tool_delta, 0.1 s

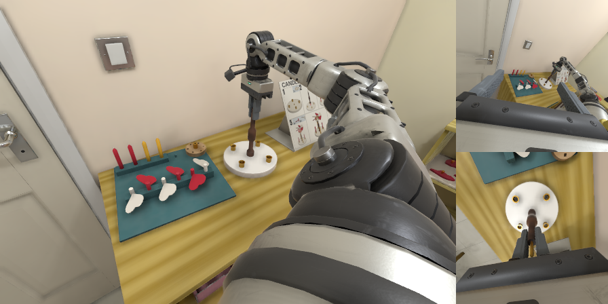R 86 298 610, 0 100 0, -43 0 90, 14. L -346 -7 -64, 9 17 98, 98 -20 -5, 110. Base. Head -58 37. Camera 492, 0 60 80, 100 0 0

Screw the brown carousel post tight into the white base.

R501501501500500557495 L500500500 B500500500
